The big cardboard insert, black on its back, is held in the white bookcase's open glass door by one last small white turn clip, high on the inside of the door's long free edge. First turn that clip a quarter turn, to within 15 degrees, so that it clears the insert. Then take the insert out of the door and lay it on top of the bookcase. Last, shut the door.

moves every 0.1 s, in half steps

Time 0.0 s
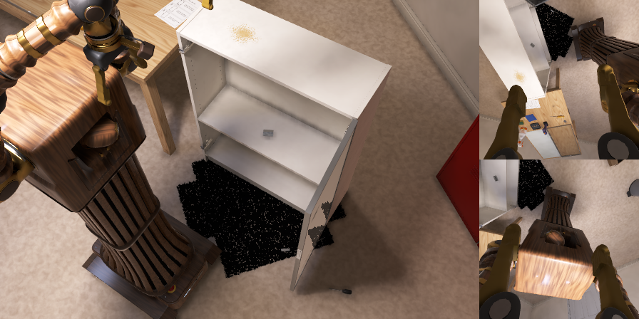C560 R425689411500600500445500417100e358670393 L474696485500600499445499417100e404668463

R494502502 L496502501
R494500502 L495500503
R496508501e545528491 L497508502e539518492
R496520501e544540489 L497518502e539528492
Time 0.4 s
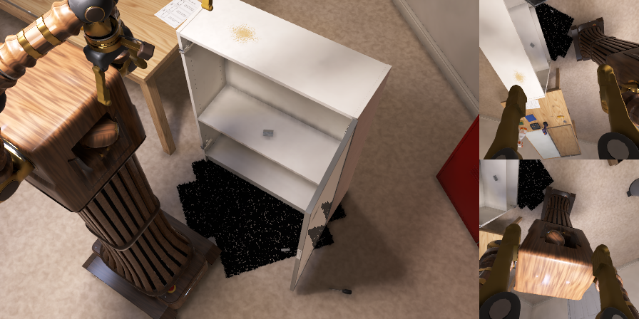C560 R425690411500600500445500417100e357670393 L474697485500600499445499417100e404668463

R496534501e544554489 L497532502e540542494
R494546502e544564489 L497544502e537554494
R494558502e540570487 L495556503e537562494
R494568502e535572488 L495566503e535566490
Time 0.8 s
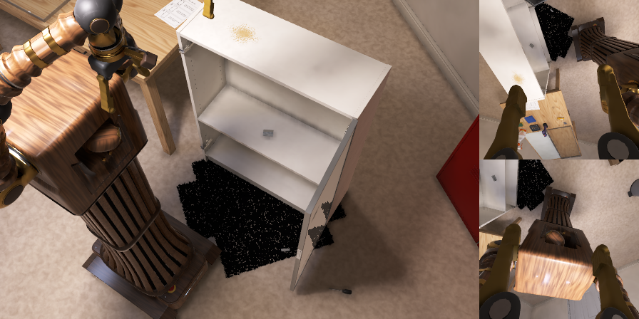C560 R425697411500600500445500417100e357676393 L474705485500600499445499417100e404675463

R494568502e535572488 L495566503e535568490
R496562501e538574488 L497562502e536566492
R496558501e541574489 L497556502e537566494
R496558501e541574489 L497556502e537566494
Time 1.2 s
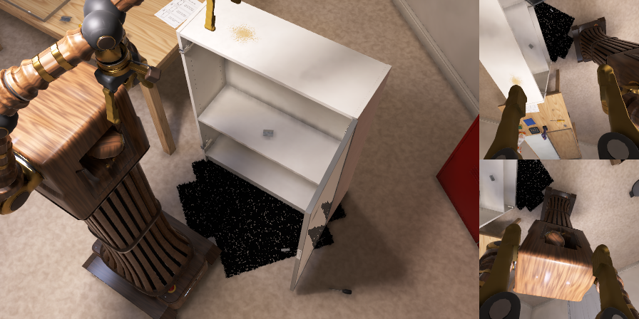C560 R425707411500600500445500417100e357685393 L474715485500600499445499417100e404684463

R496560501e541574489 L497556502e536566492
R494556502e542574490 L497556502e537566494
R494558502e541574489 L497556502e536566492
R494556502e542574490 L497554502e537566494
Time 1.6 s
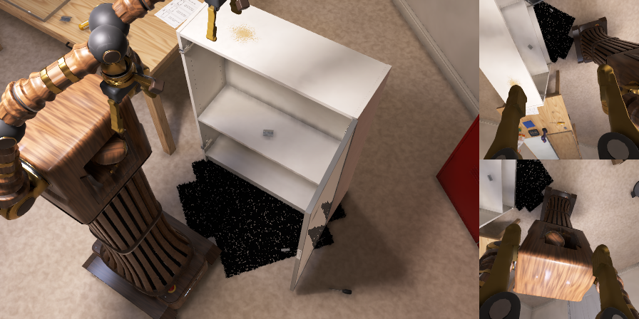C560 R425715411500600500445500417100e357694393 L474723485500600499445499417100e404693463

R496558501e539574490 L497556502e536566492
R496556501e540574491 L497554502e536564492
R496558501e539572490 L495556503e534564493
R494556502e540572491 L495554503e534564493
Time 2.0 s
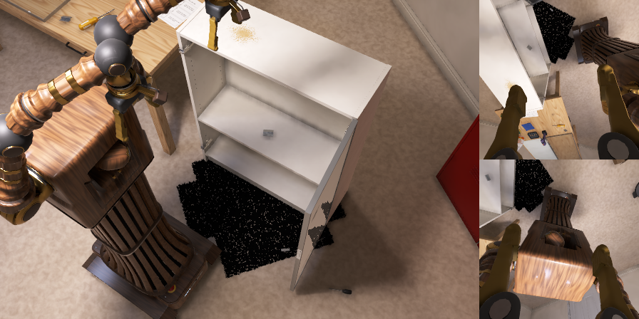C560 R425726411500600500445500417100e357703393 L474733485500600499445499417100e404702463

R494556502e539572490 L495556503e534564493
R496554501e540574491 L497552502e535564495
R496558501e539572490 L497556502e534564493
R496558501e539572490 L497556502e534564493
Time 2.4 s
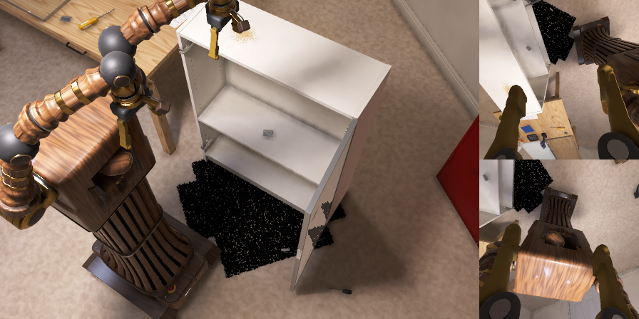C560 R425734411500600500445500417100e357712393 L474742485500600499445499417100e404711463

R497556502e539572490 L497554502e534564493
R494554502e540572491 L497552502e534564493
R494554502e540574491 L497552502e534564493
R496558501e538574491 L497556502e534566493
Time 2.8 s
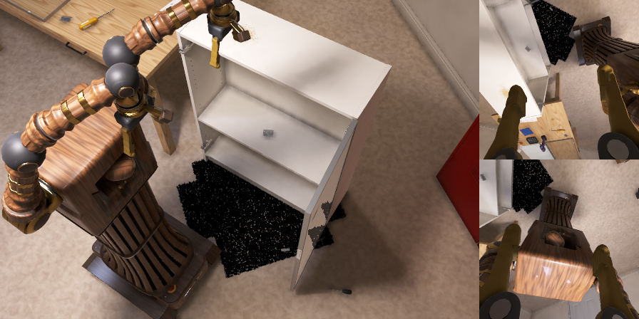C560 R425743411500600500445500417100e357720393 L474750485500600499445499417100e404719463

R497556502e540574491 L497556502e534566493
R497550502e543574492 L497550502e535564495
R496540501e545572495 L497538502e537558496
R496526501e544556493 L497526502e535544498
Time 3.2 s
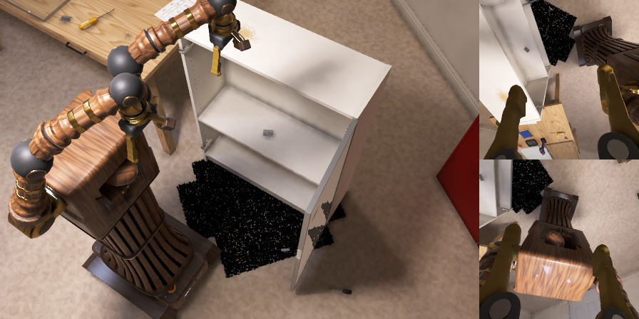C560 R425751411500600500445500417100e358730393 L474758485500600499445499417100e404728463

Re541540493 Le534528496
hold
R494504502
hold
hold
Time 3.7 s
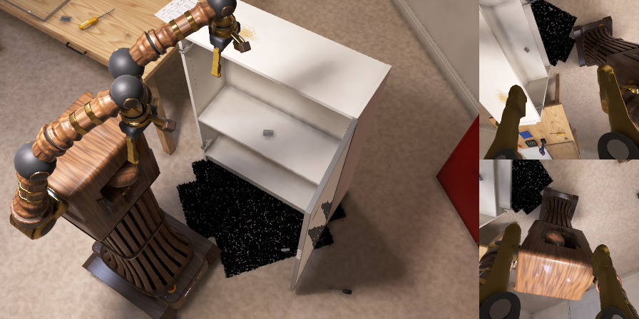C560 R425752411500600500445500417100e359732393 L474759485500600499445499417100e405731463

hold
hold
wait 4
R481512462 L524532488500502490460
R466524424 L552566473502502479460
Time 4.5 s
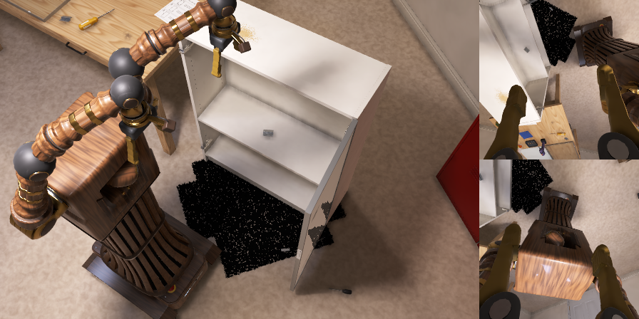C560 R425752411500600500445500417100e358732393 L474759485500600499445499417099e405731463

R454532388 L576596459503504469460
R447536376 L583604451505504465460e530532438
R446536374 L586608455504504463463e534534437
R447536379 L588610458504504463500e536530450
